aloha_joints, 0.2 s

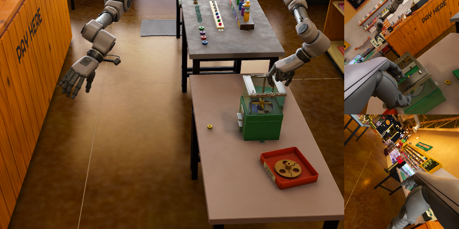R joints 25 6 67 156 37 -161, 685 -275 285, 31 -29 -90, 92 -15 37, 96, tips 15 -12 123, 26 105 124, 5 106 125, -16 106 122, -40 102 103. L joints 5 44 73 86 -83 -94, 385 470 243, 3 -8 -100, -24 97 -8, 46, tips 15 -16 125, 23 -77 125, 5 -77 125, -11 -40 64, -27 -38 57. Torso joints 672. Base. Camera 1970 385 1179, -79 -18 -58, -22 98 -1
[0.085, 0.771, 1.276, 1.509, -1.448, -1.633, 0.47, 0.015, -0.016, 0.125, 0.023, -0.077, 0.125, 0.005, -0.077, 0.125, -0.011, -0.040, 0.064, -0.027, -0.038, 0.057, 0.435, 0.097, 1.166, 2.723, 0.646, -2.808, 1.00, 0.015, -0.012, 0.123, 0.026, 0.105, 0.124, 0.005, 0.106, 0.125, -0.016, 0.106, 0.122, -0.040, 0.102, 0.103, 0.672, 0.000, 0.000, 0.000]

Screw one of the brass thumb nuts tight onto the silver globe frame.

[0.058, 0.810, 1.340, 1.546, -1.442, -1.587, 0.43, 0.015, -0.020, 0.125, 0.023, -0.077, 0.125, 0.005, -0.075, 0.125, -0.011, -0.040, 0.066, -0.027, -0.038, 0.059, 0.435, 0.097, 1.166, 2.723, 0.646, -2.808, 1.00, 0.015, -0.012, 0.123, 0.026, 0.105, 0.124, 0.005, 0.106, 0.125, -0.016, 0.106, 0.122, -0.040, 0.102, 0.103, 0.672, 0.000, 0.000, 0.000]
